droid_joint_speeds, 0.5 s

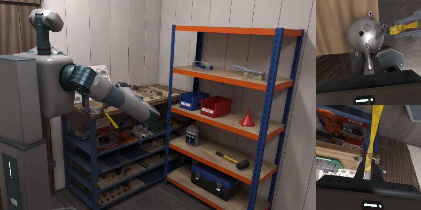R joints 52 27 -61 111 -111 65 -11, 559 68 904, 11 70 -71, -99 15 0, 21. L joints 104 38 -121 122 -93 65 68, 502 184 887, 0 0 -100, -23 -97 0, 26. Torso joints 708. Base. Camera -823 -1152 1470, 84 47 -28, 50 -86 4

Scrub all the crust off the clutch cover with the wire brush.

[0.03, -0.14, -0.03, -0.10, -0.06, 0.01, 0.04, 1.00, -0.01, -0.02, 0.01, -0.01, 0.01, 0.01, 0.10, 0.99, 0.000, 0.000, 0.000, 0.000]
